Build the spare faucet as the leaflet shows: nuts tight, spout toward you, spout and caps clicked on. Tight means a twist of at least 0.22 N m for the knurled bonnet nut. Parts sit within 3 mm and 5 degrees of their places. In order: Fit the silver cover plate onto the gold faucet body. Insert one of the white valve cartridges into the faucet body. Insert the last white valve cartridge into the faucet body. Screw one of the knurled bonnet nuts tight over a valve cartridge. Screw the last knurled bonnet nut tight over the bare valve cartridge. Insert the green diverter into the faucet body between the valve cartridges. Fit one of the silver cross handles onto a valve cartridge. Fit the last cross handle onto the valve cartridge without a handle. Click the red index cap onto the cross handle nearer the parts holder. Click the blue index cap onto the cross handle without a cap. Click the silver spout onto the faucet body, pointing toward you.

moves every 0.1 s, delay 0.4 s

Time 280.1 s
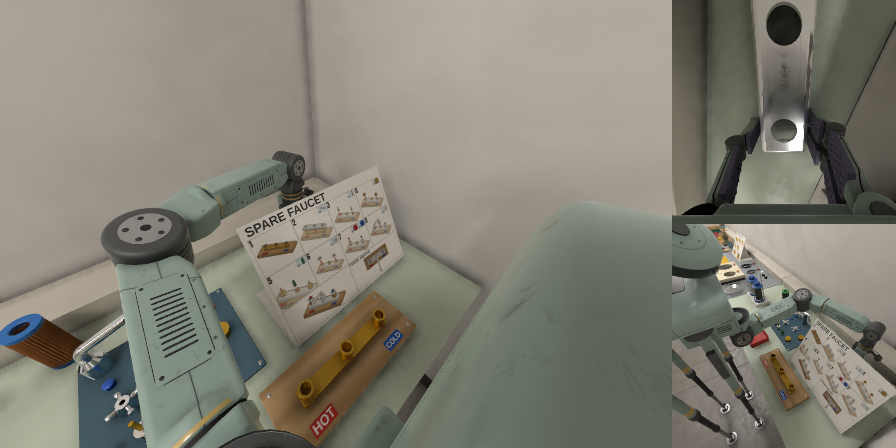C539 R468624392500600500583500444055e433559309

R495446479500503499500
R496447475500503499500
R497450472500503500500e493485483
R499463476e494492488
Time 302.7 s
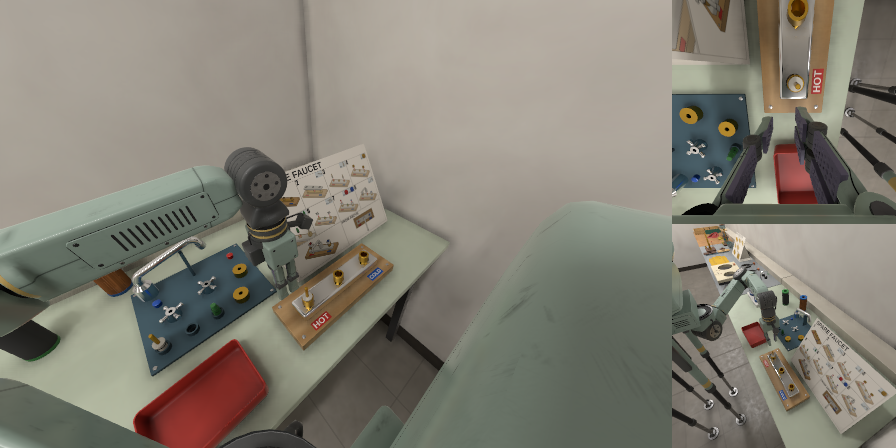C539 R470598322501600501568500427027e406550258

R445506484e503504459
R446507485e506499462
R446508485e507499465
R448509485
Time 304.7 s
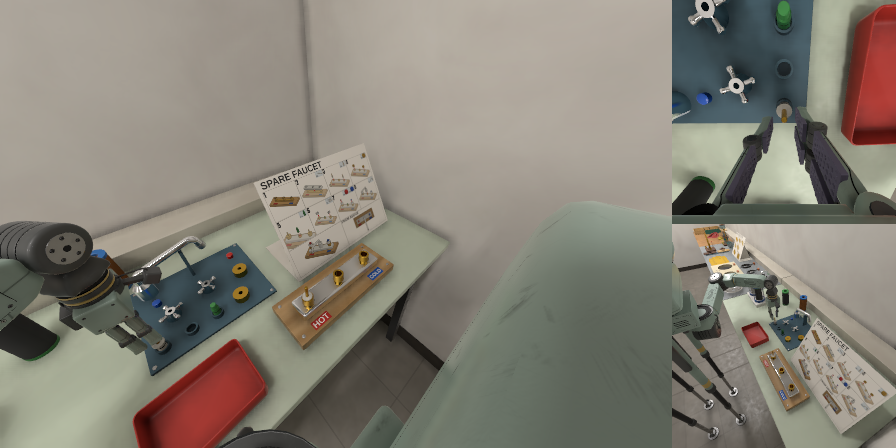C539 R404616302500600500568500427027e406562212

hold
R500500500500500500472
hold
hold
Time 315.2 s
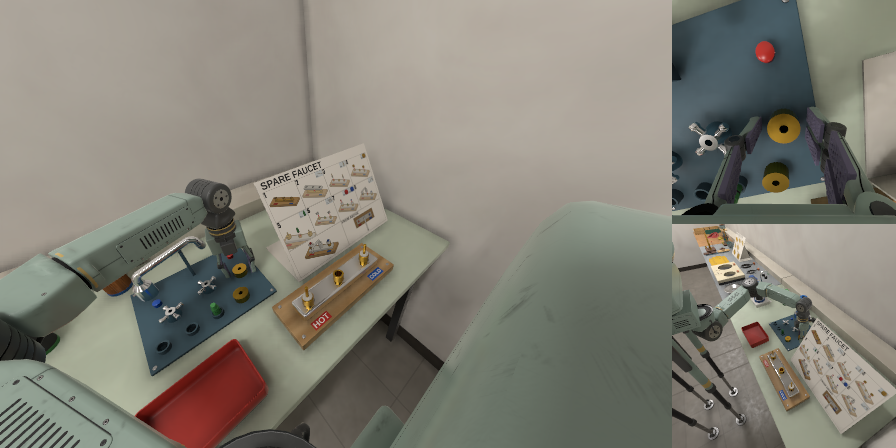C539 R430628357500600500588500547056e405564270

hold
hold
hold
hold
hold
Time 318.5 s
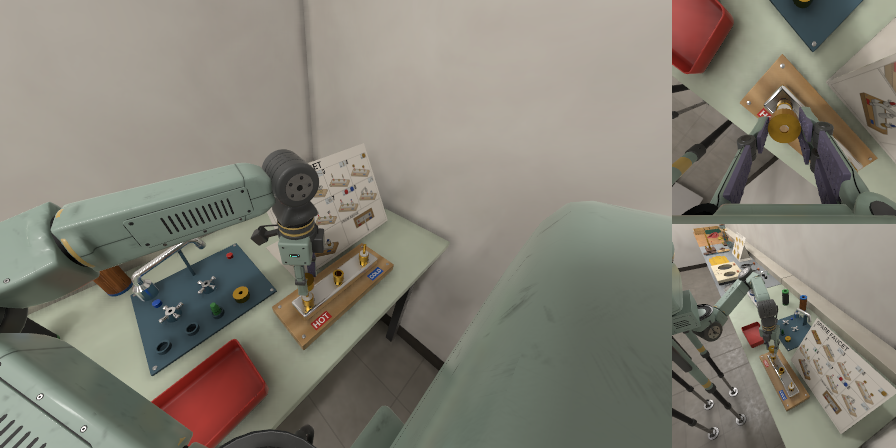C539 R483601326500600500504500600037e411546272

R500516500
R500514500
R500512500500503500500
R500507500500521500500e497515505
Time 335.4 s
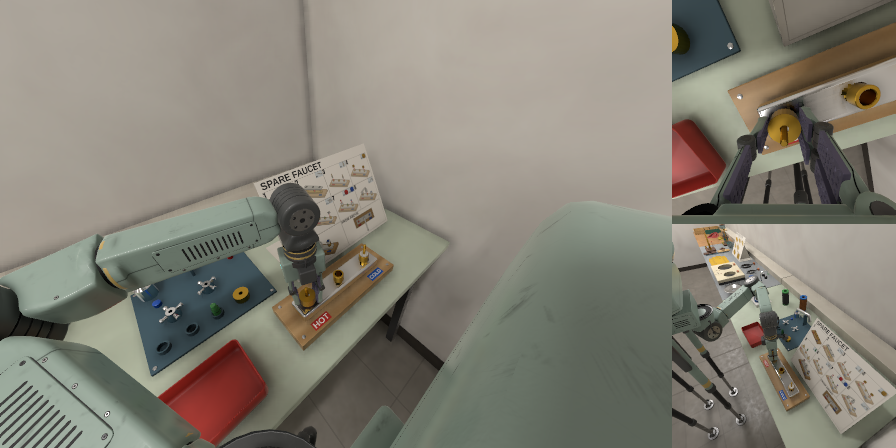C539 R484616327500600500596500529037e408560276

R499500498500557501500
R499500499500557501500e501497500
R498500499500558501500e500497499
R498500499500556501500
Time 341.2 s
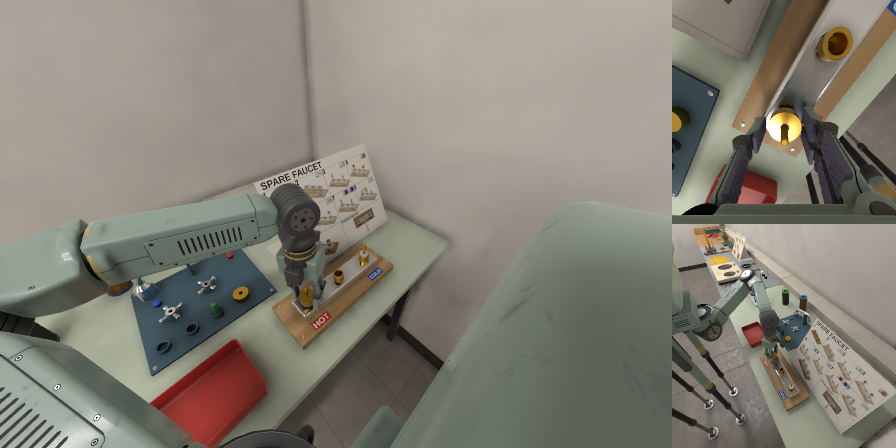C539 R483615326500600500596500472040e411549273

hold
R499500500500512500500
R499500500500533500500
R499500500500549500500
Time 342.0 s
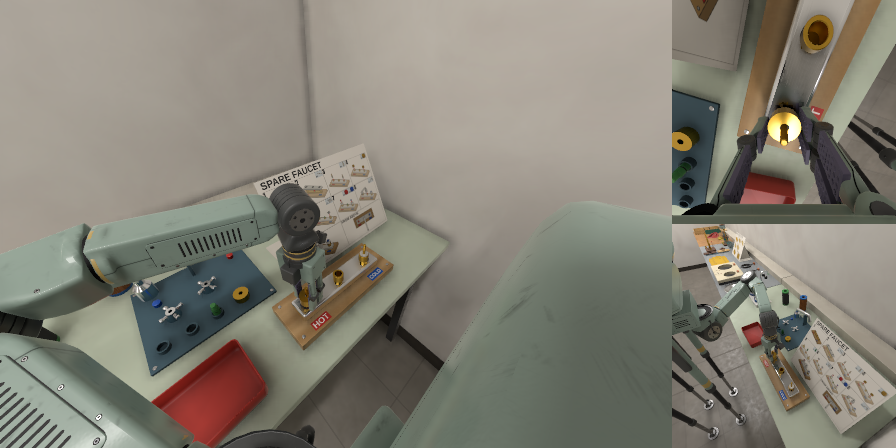C539 R483615326500600500584500445037e410551273

R500500499500555500500
R500500499500555500500
R500500499500555500500
R499501499500556500500e500502500
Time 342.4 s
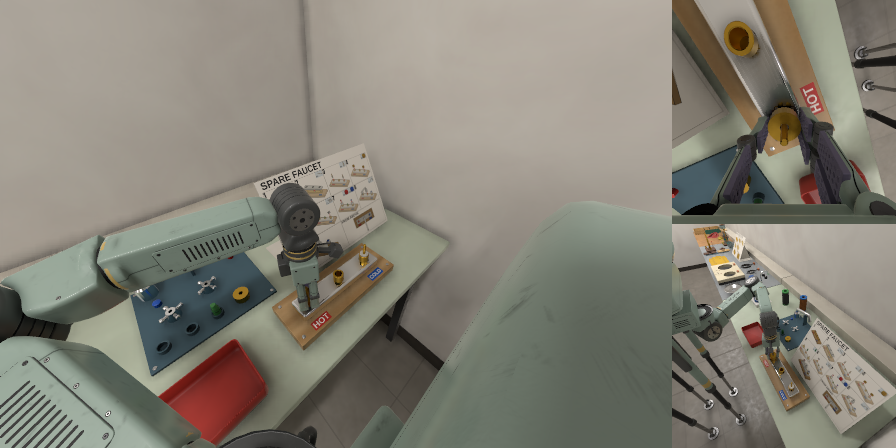C539 R484616327500600500520500402037e408560276

R499501499500555500500
R499501499500554500500e499499498
R499501499500556500500e499496497
R499500499500550500500
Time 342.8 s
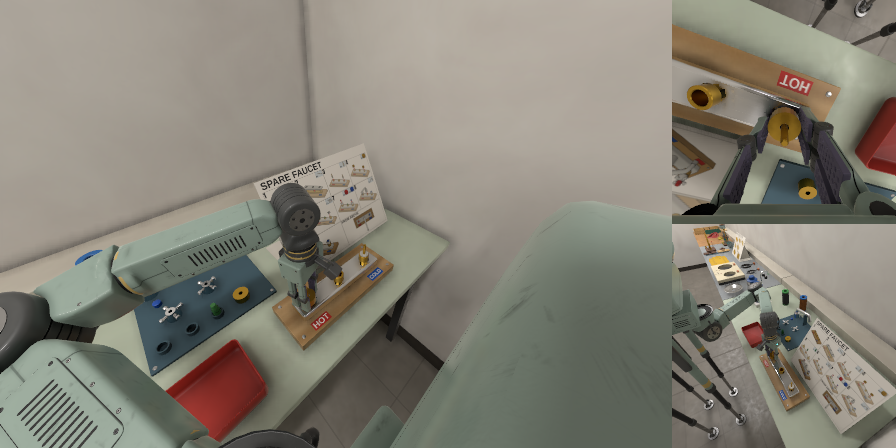C539 R484616327500600500444500417037e408568279

R499500499500542500500
R499500499500533500500e498504499
R499500499500524500500e499492496
R499500500500514500500e500486495
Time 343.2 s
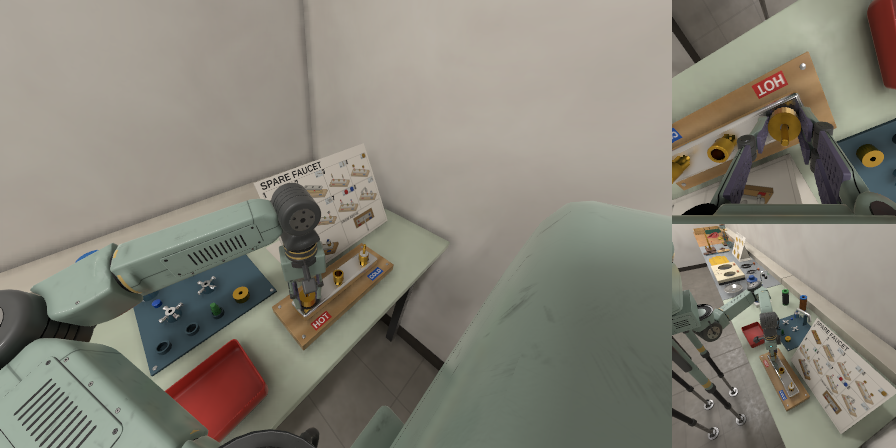C539 R484615327500600500402500479037e408567279

R499500500500507501500
hold
hold
R499500501501509500500
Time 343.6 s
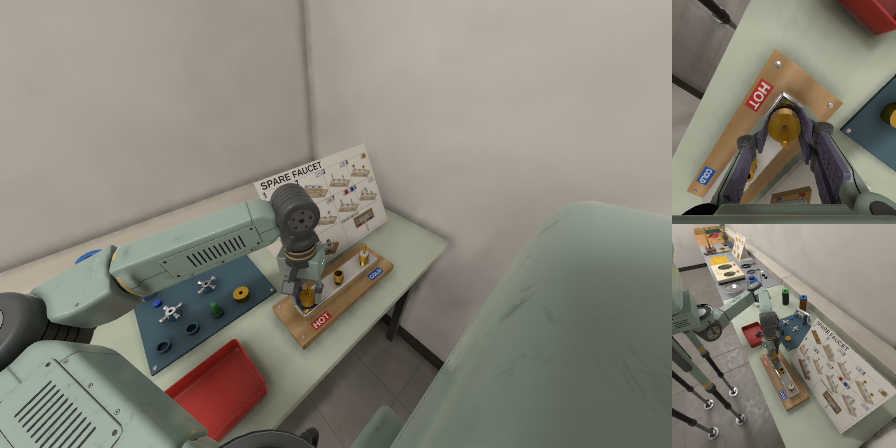C539 R484616326501600500402501521037e408568279

R499500501501515500500
R499500501500512500500
hold
R500500501500503500500
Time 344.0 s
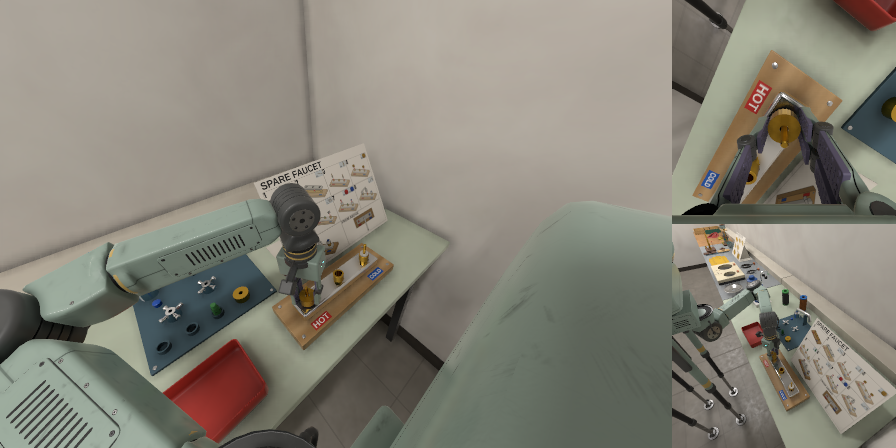C539 R484615326500600500403500524036e408566278

hold
R500500500500502500519
hold
hold
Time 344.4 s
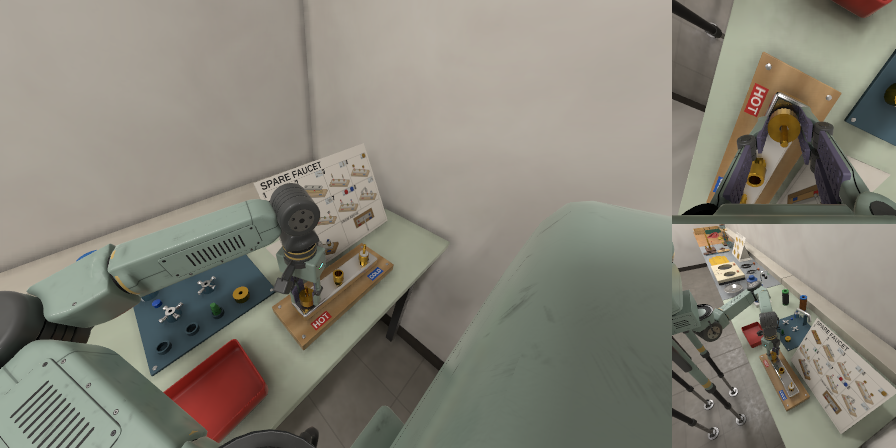C539 R484615326500600500407500536037e408567279

hold
hold
hold
R500499500
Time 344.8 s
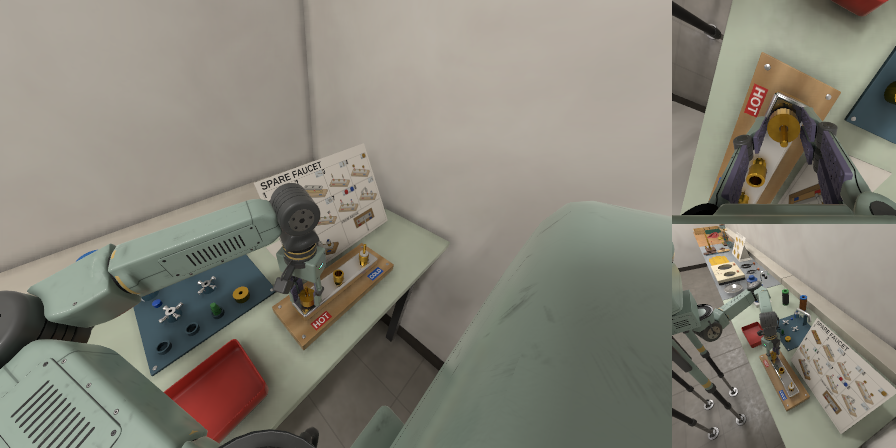C539 R484615326500600500407500537046e408567279

R500491500
R500481500
R500470500500499500500
R497466501500495500500
R486471503500481500500
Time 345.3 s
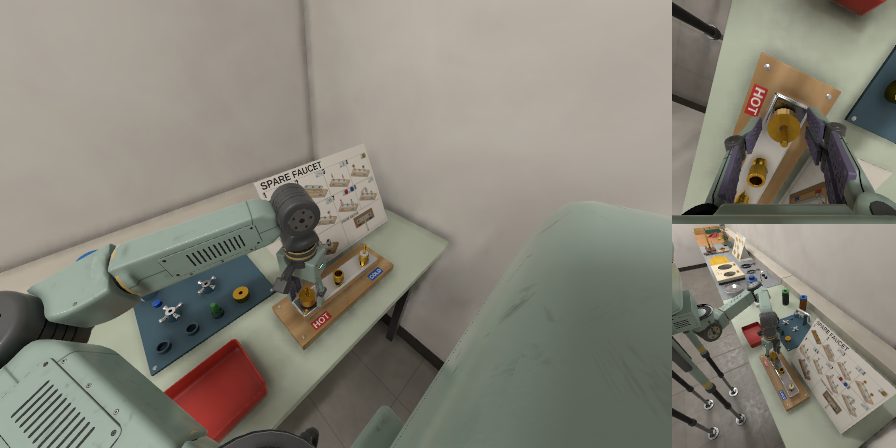C539 R484615326500600500407500538056e408567279

R473479506500466500500
R465489508500458500500
R462496509500456500500
R461502508500457500500e495488471
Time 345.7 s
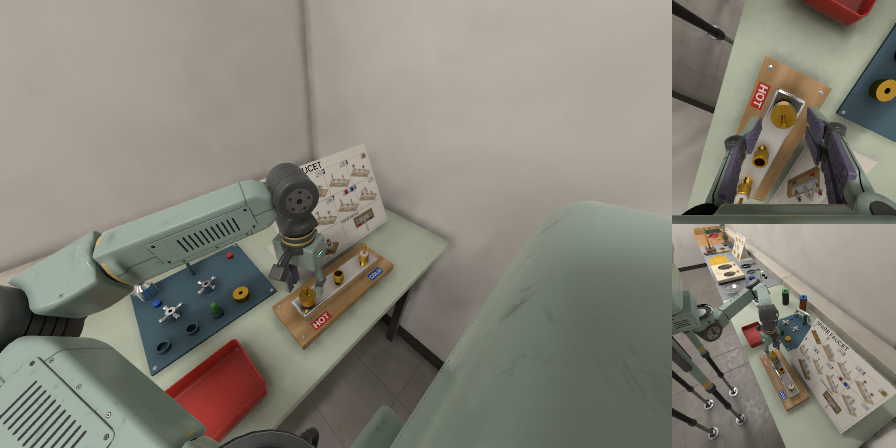C539 R483605326500600500406500535056e409562278

R460504508500456501500
R461507508500456501500
R462509508500457500500
R463512508500457500500
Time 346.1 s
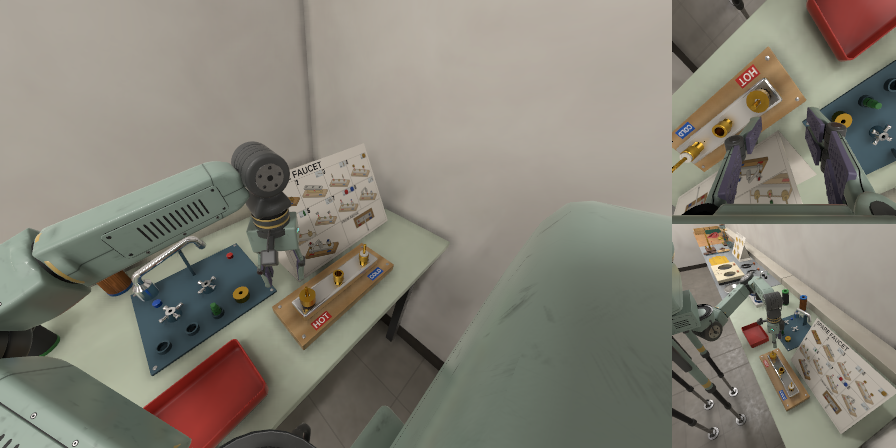C539 R470599329500600500402500481056e406556268

R465515508500458501500
R468521507500457501500
R472525506501458501500
R481525504501464500500
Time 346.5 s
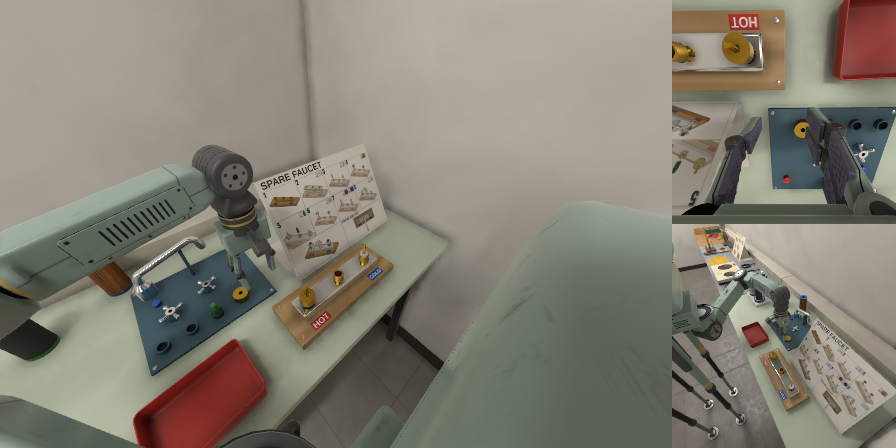C539 R454602332500600500432500427056e405552257

R489522502501471500500
R496514501500483500500
hold
hold
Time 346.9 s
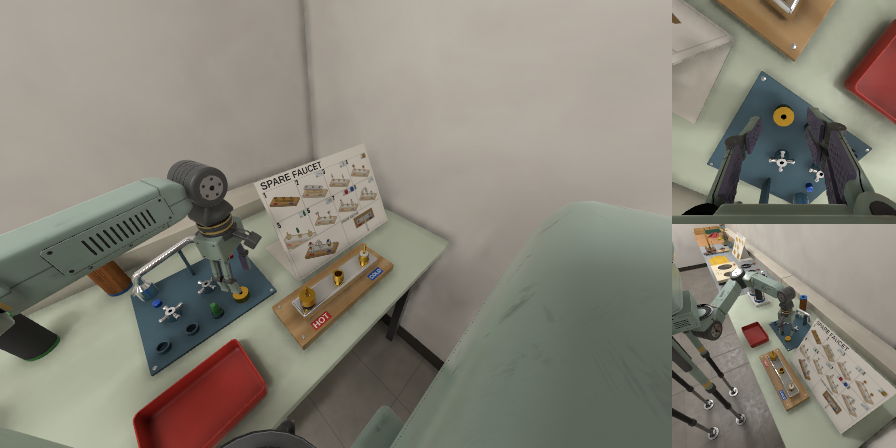C539 R440610335500600500486500401056e404551253

hold
R500516500
R501531500
R501533500
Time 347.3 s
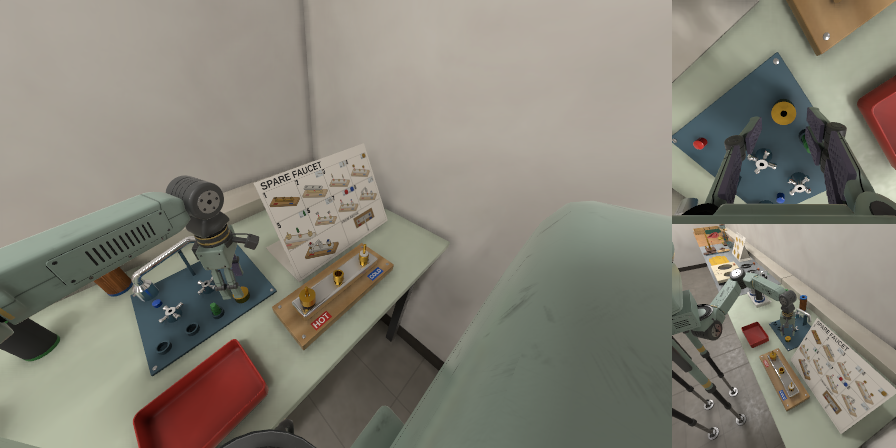C539 R438616336500600500514500401056e404552252

R500522500
R500510499
hold
R500500500
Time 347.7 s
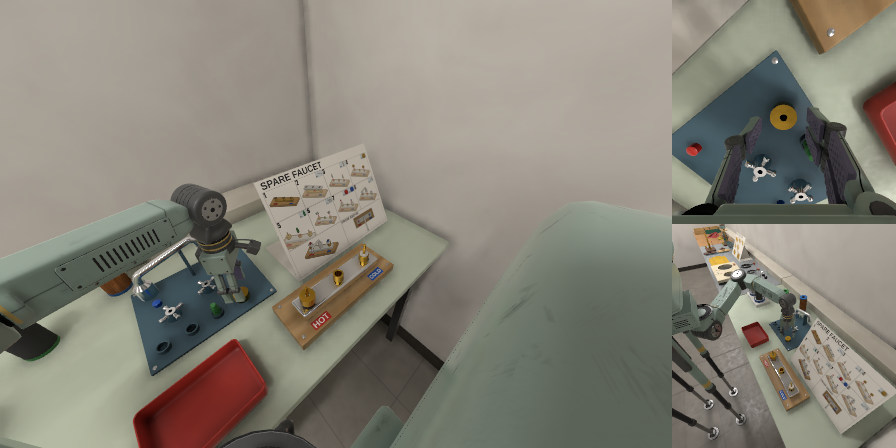C539 R438622336500600500514500401056e403555253

hold
R500500500500500500472
hold
hold
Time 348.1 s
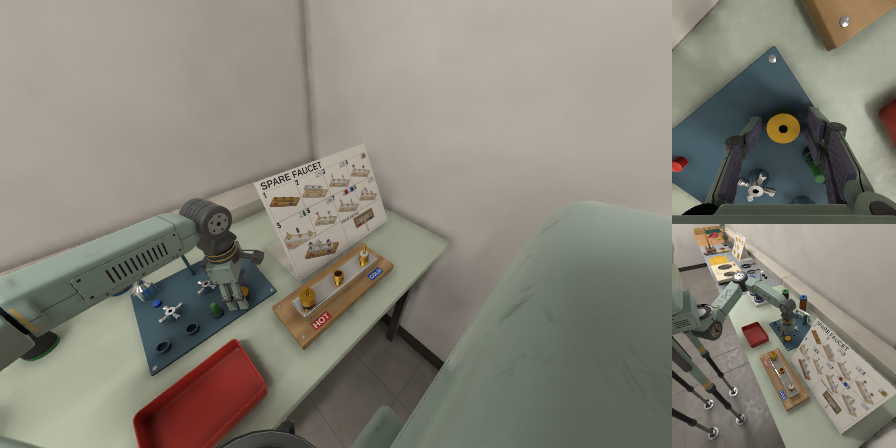C539 R438628336500600500514500401056e403558253

hold
hold
hold
hold
hold
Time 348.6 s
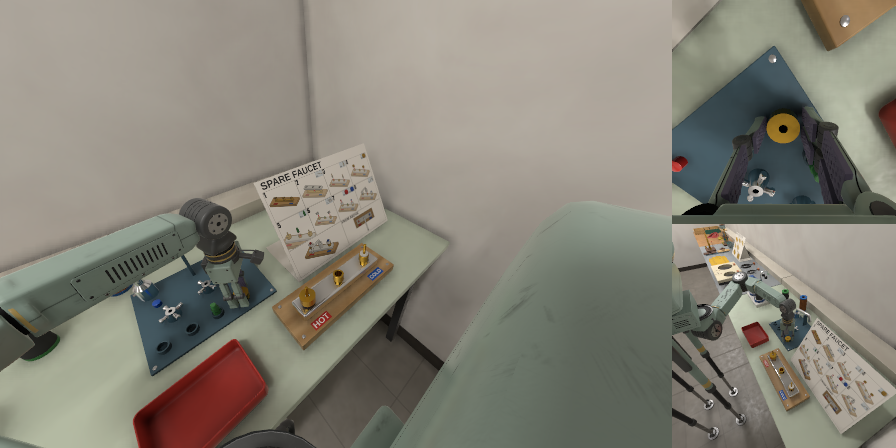C539 R438628336500600500514500401040e403558253

R500497500
R503487501500498500500
R508475503500493500500
R522468507500485501500
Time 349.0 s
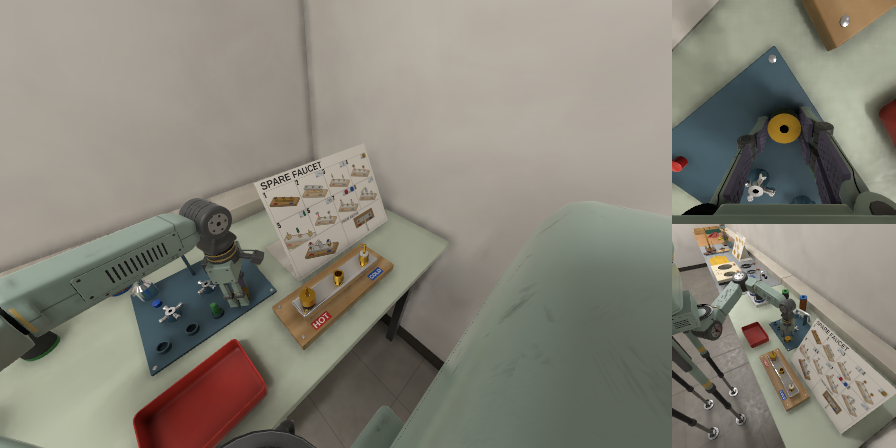C539 R438628336500600500514500401037e403558253

R538467511500477500500e509487525
R548470514500473500500e510492533
R551473516500472500500e511498539
R550477516500473500500e515494540
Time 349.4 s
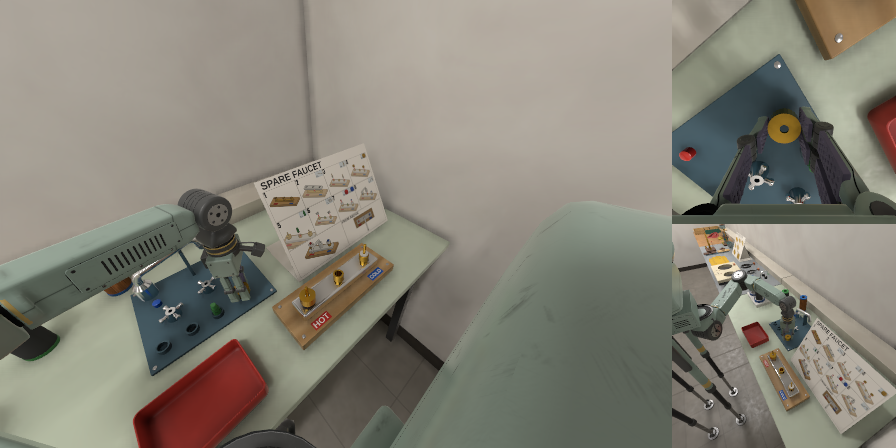C539 R440621337500600500521500402037e403555254

R553478516500472499500e517498543
R554479516500472500500e522492542
R553482516500472500500e524494542
R554483516501472500500e527495541
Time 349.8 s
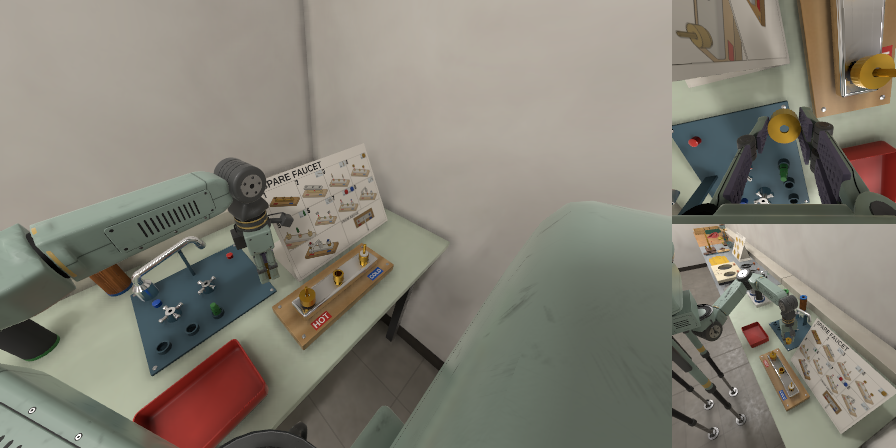C539 R460609343500600500555500416037e408550266

R554485517501472499500e531493539
R554487517500472500500e534497540
R555489517500472500500e538496539
R556495517501473500500e539501538
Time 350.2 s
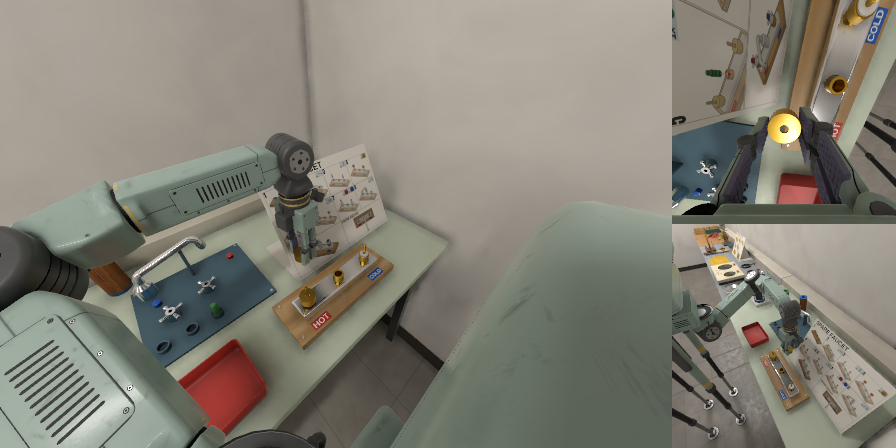C539 R482601349500600500583500445037e417548284

R554500516501473499500e538505534
R543510512501476499500e530507526
R527517508501482500500
R513514504501489500500
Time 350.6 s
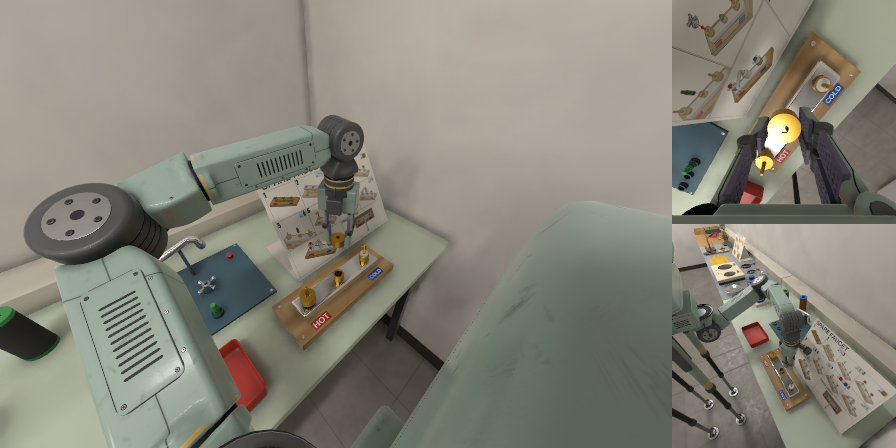C539 R505596356499600499598501481037e431546301

R504505502
hold
R499500500
hold
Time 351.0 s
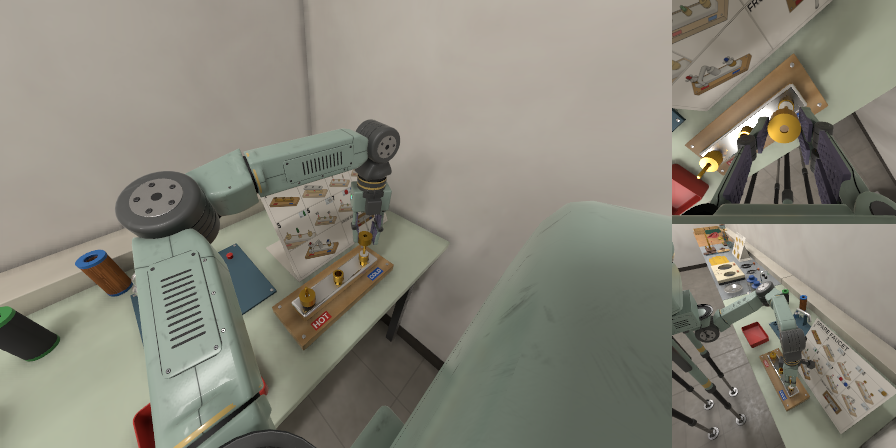C539 R520600361499600500599501512037e444547313

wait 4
R499501501
R499504501
R499511501
R499517501
R500519500
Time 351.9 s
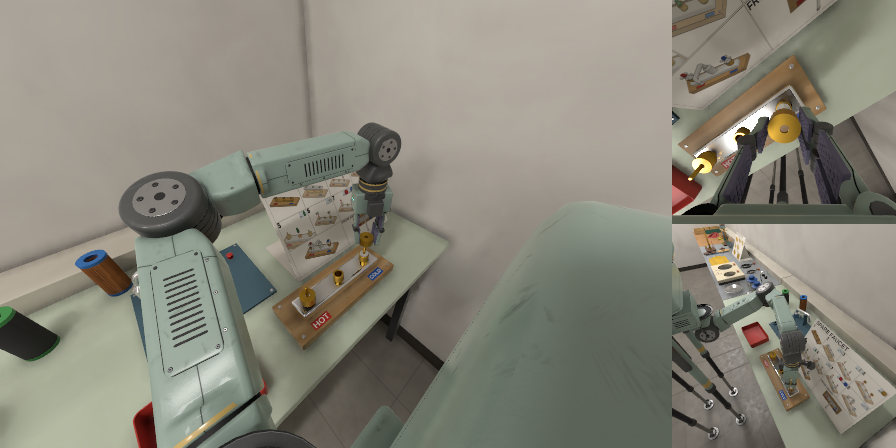C539 R521601361500600500599500514037e445548313

R500518500
R500517500
R500516500
R500514500
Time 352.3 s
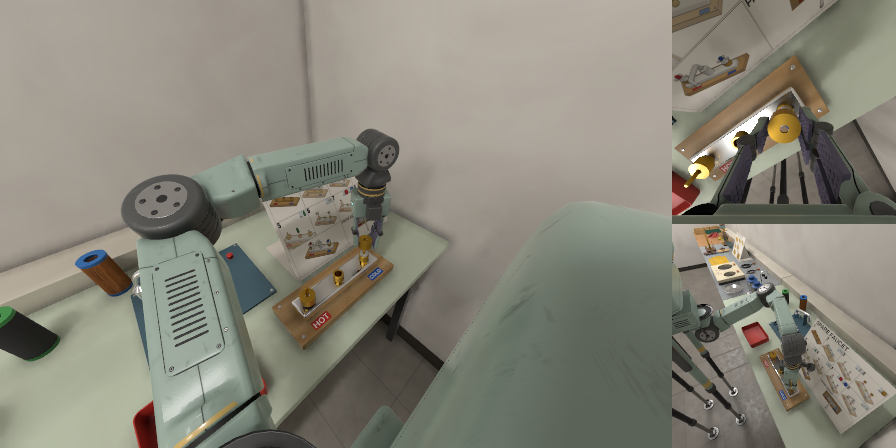C539 R520605362499600500599500514037e444549313

R500512500500504500500
R500507500500523499500
R500503501500544499500
R500503501499555500500
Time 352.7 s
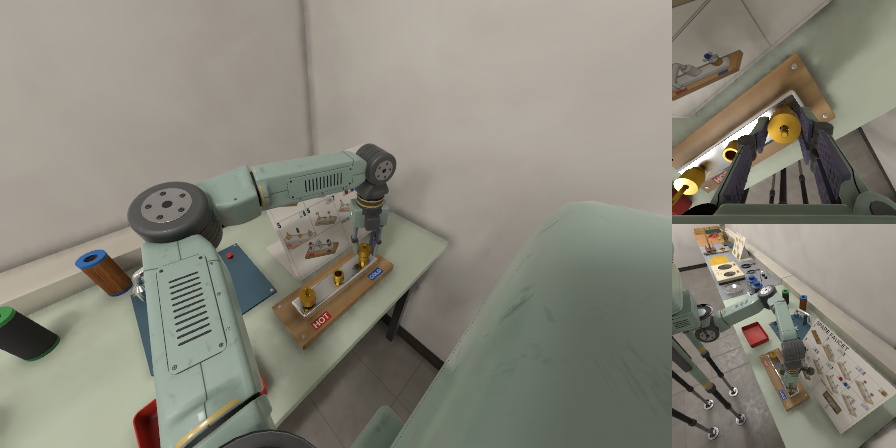C539 R520612362500600500599500513037e444552314

R500502501500557500500
R500502501500558500500
R500502501500559500500
R500502501500558500500
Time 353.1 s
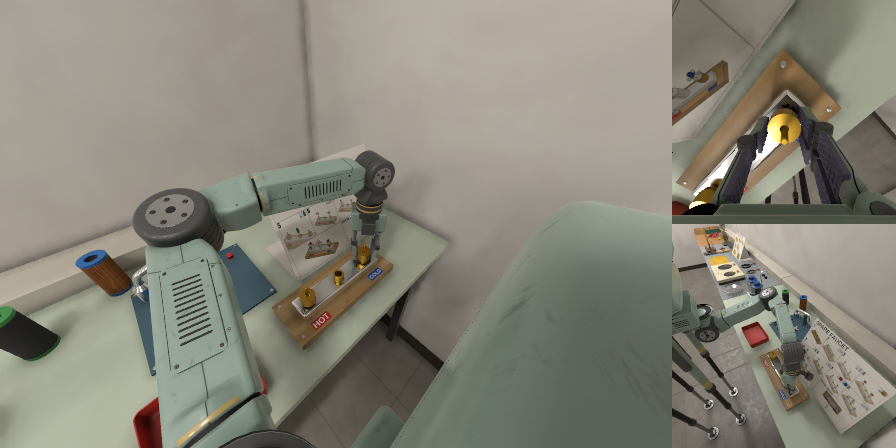C539 R521615362500600501598500482037e443556315

R500502501500558500500
R500502501500558500500
R500502501500558500500
R499502501500558500500e501512503
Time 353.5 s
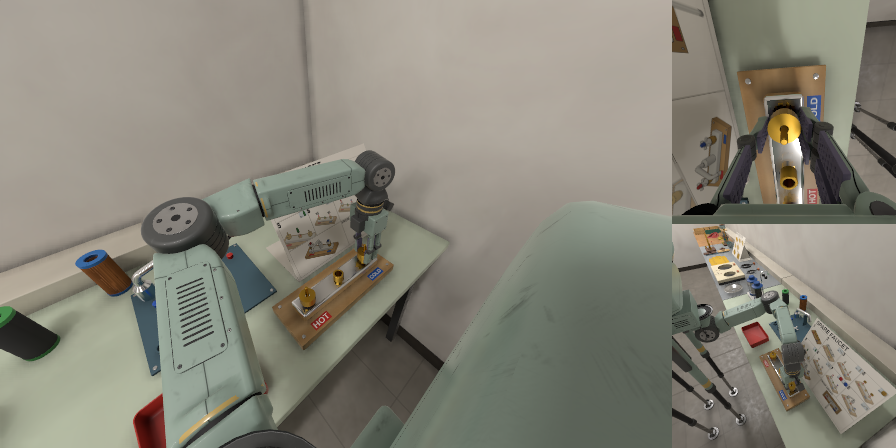C539 R521615362500600500555500416037e443561316

R499502501500558500500
R500502501500559500500
R500502501500559500500
R500502501500558500500
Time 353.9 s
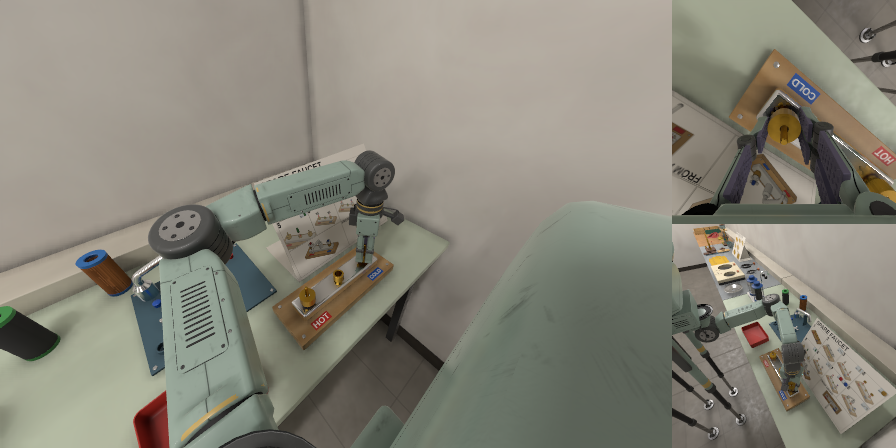C539 R521615362500600500475500403037e443565317

R500502501500558500500e500500500
R500502501501557500500e500494499
R500502501501559500500
R500502501500559500500
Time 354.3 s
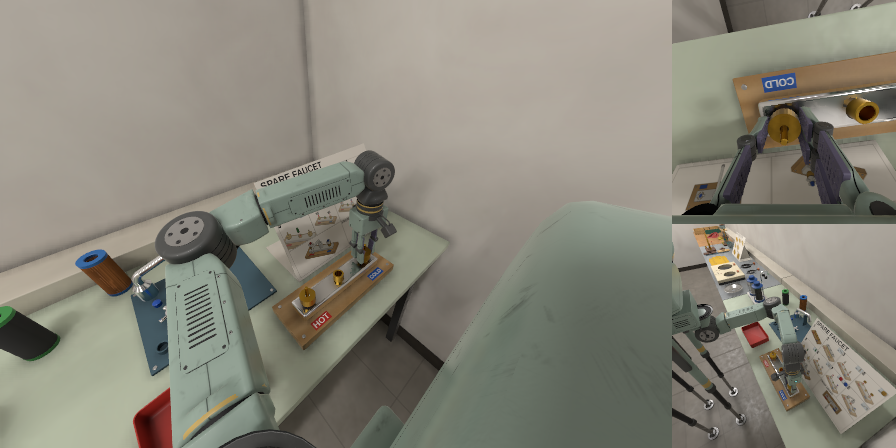C539 R521615361500600500412500452037e443568318

R500502501500554500500
R500502501500535500500
R500502501500515500500
hold
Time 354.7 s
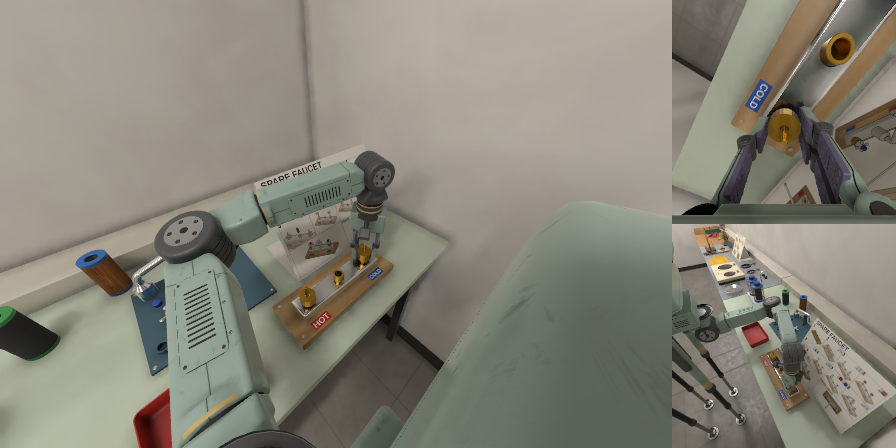C539 R521615361500600500405500533037e442568318

hold
R500502501500500500513
hold
hold
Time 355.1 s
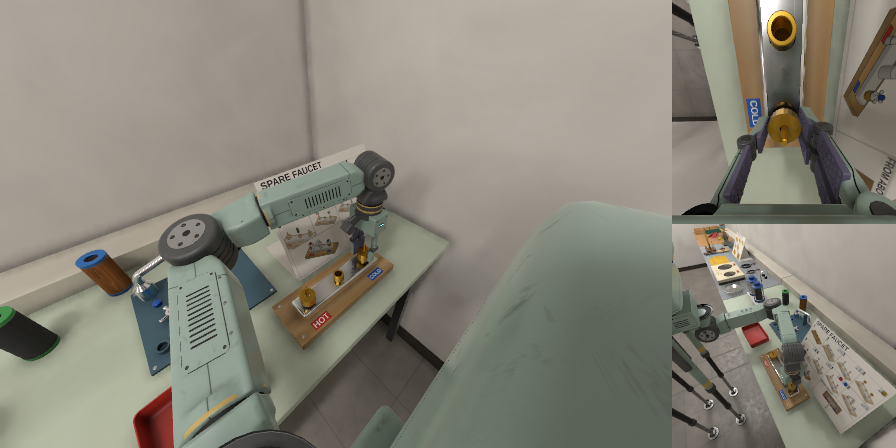C539 R521615361500600500434500575037e443570318

hold
R500499500
hold
R500500500500496500500
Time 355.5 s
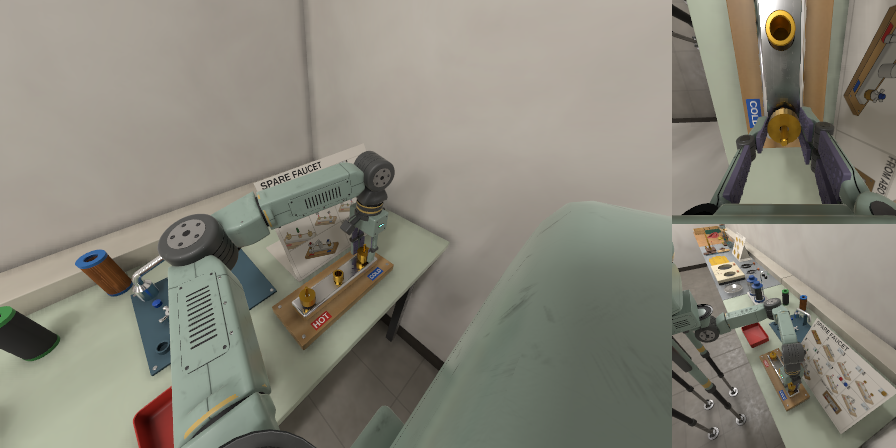C539 R521615361500600500434500575040e443570318

R500500500500478500500
R500500501500457500500
R500500501500446500500
R500500500500443500500
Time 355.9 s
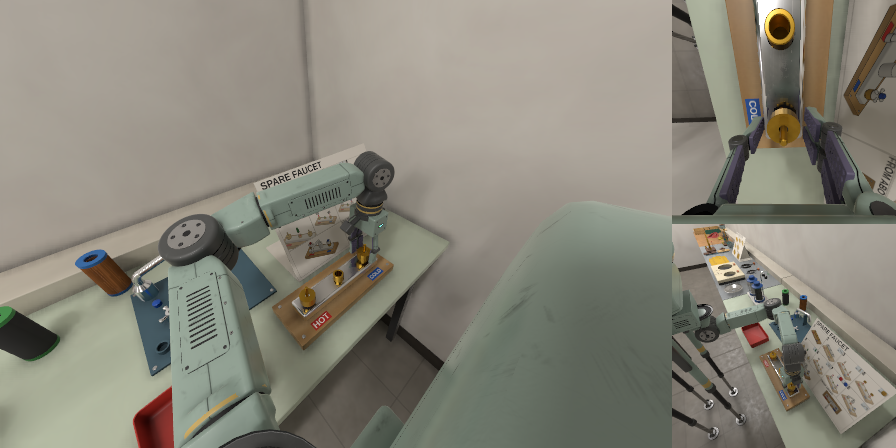C539 R521615362500600500434500575050e443570318

R500500500500445500500
R500499500500444500500
R500500500500444500500
R500500500500443500500
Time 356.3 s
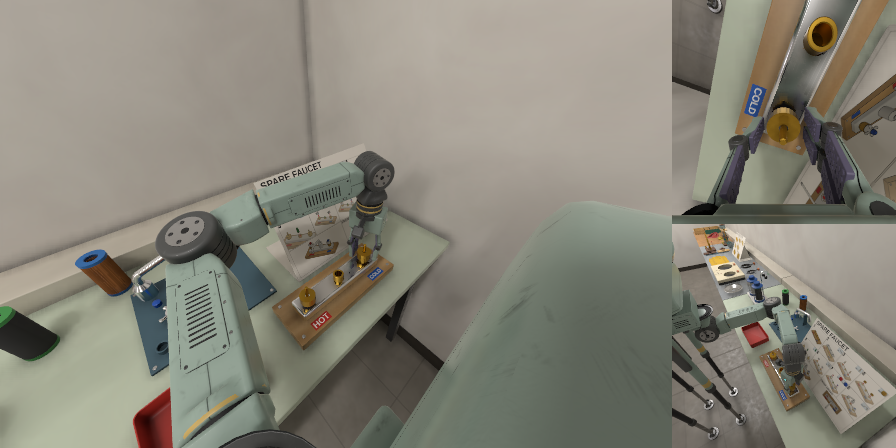C539 R521615362500600500406500533050e443568318

R500500500500444500500
R500500500500443500500
R499500500500444500500
R500500500500444500500e500492498
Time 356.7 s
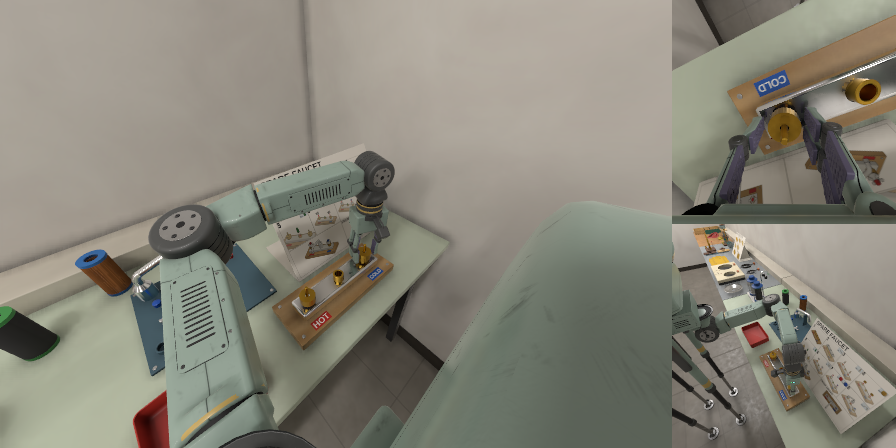C539 R521615362500600500410500455050e443564317

R500500500500445500500
R500500500500445500500
R500500500500444500500
R500500500500443500500
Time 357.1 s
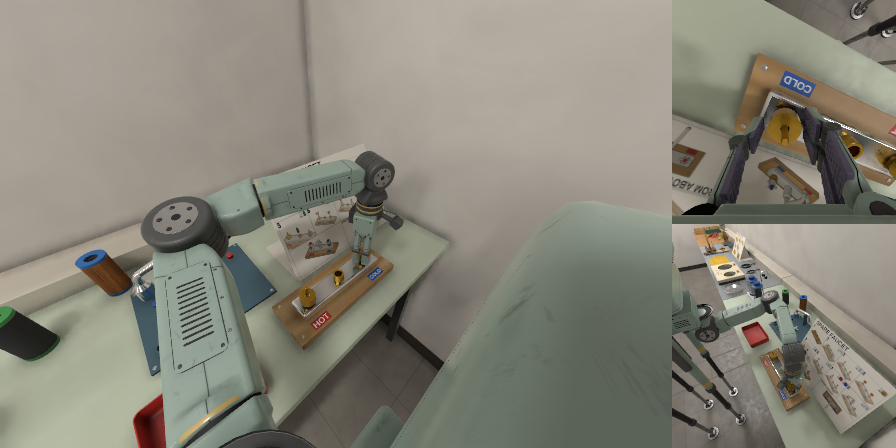C539 R521615362500600500471500404050e443559316

R500500500500444500500
R500500500500444500500e502490497
R500500500500444500500e499502500
R500499500500444500500
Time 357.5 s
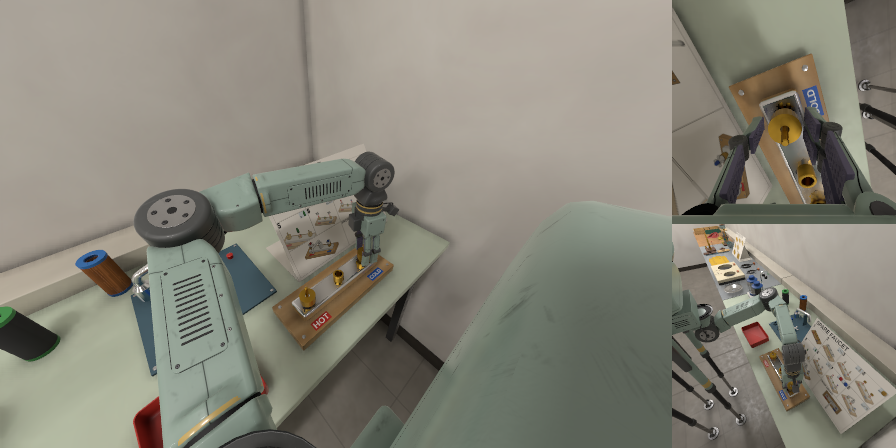C539 R521616362500600500548500412050e443555315

R500500500500444500500e500497499
R500500500500445500500e500503501
R500500499500444500500
R500500500500444500500e499502500
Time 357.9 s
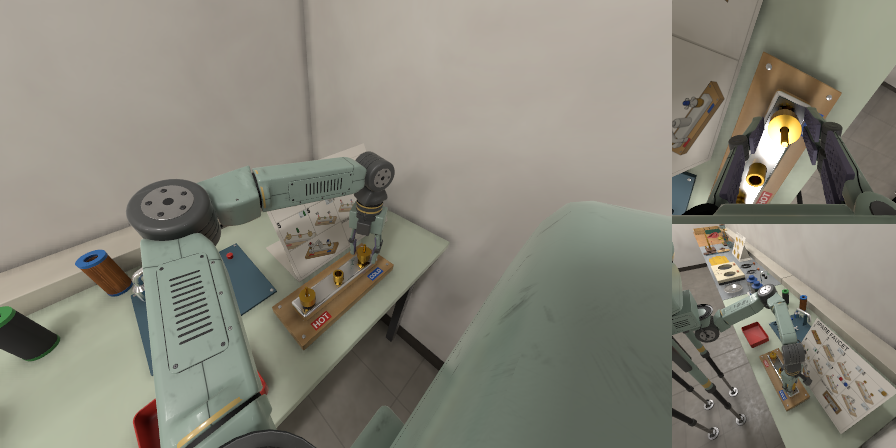C539 R521615362500600500597500474050e444552314

R500499500500443500500e499503501
R500501500500448500500
R500500500500465500500
hold
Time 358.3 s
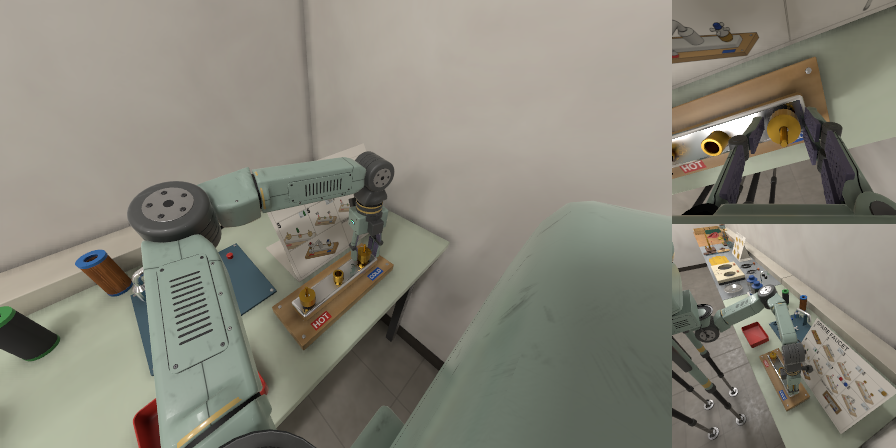C539 R521615362500600500586500551050e444551314

R500500500
hold
R500500500500500500478
R500500500
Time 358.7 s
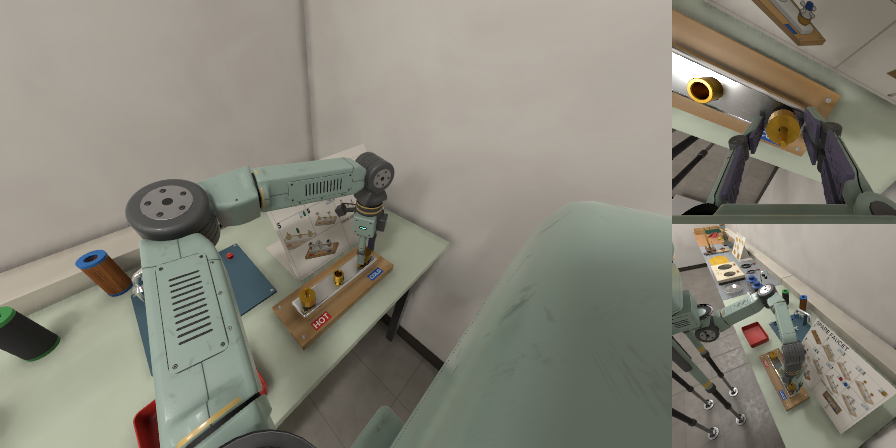C539 R521616362500600500534500594050e444551314

hold
hold
hold
hold
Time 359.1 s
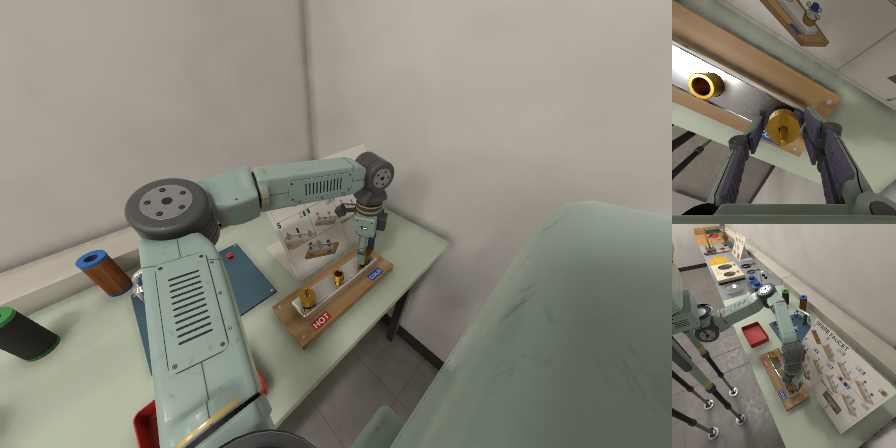C539 R521616362500600500532500595048e444550314

hold
hold
R500500501500504500500
R500500501500523500500
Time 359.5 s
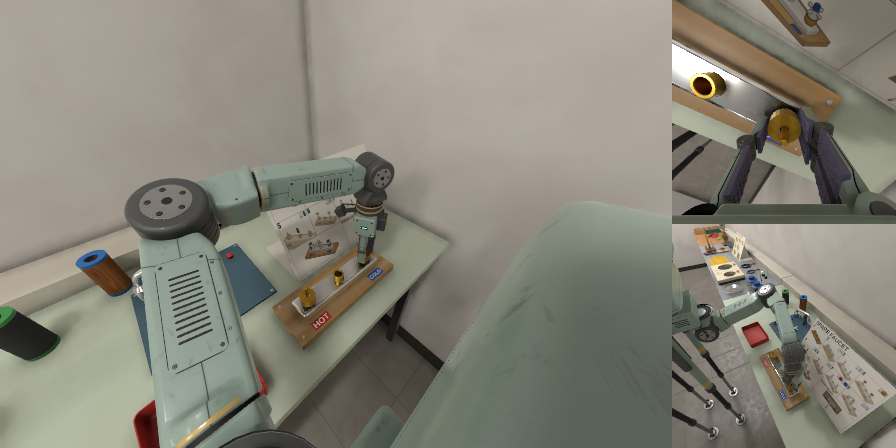C539 R520616361500600500532500595037e444550314

R500500501500543500500
R500500501500553500500e498515504
R500500501500556500500
R500500501500556500500
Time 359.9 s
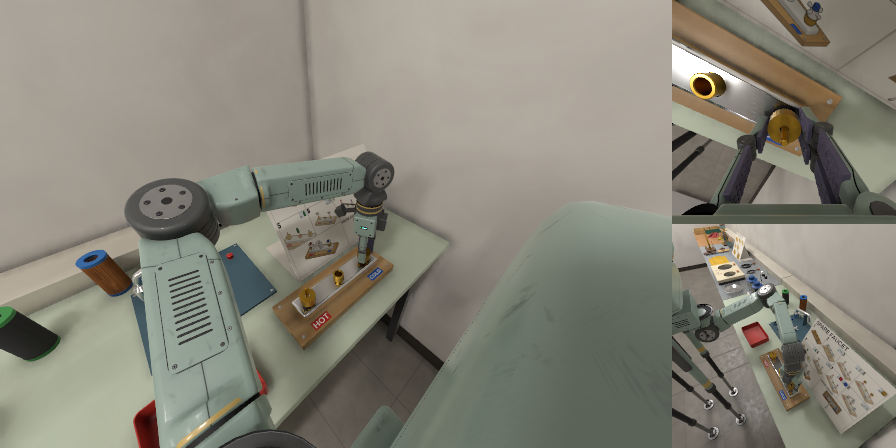C539 R520616361500600500534500594037e444551314

R500500501500557500500
R500500501500557500500
R500500500500556500500
R500500500500556500500
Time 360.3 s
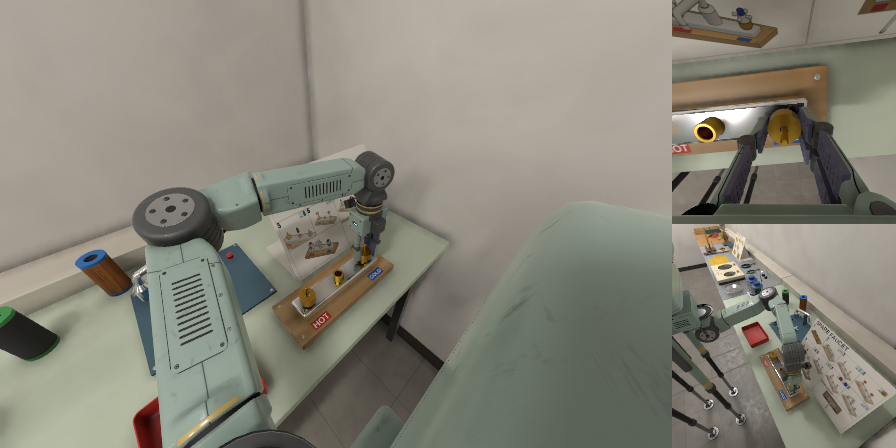C539 R520615361500600500586500552037e443555315

R500500500500556500500
R500500500500557500500e498513502
R500500500500557500500
R500500501500557500500
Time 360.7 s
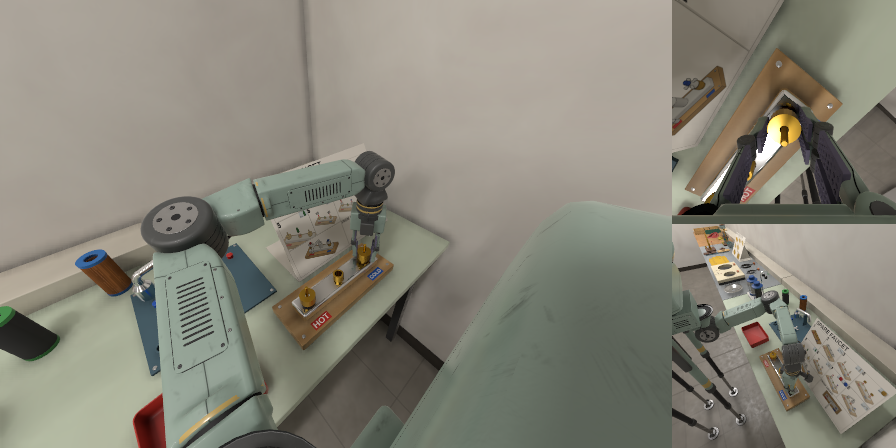C539 R521615362500600500596500474037e443560316

R499500501500556500500
R499500501500557500500
R499500501500557500500
R499500501500557500500
